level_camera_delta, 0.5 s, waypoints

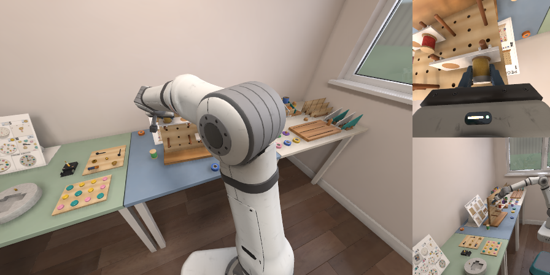R -194 326 607, 0 68 73, -100 -1 1, 38. Base. Head -5 37. Camera 614, 0 60 80, 100 0 0

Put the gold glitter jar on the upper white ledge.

R500502500500500500516 B500500500
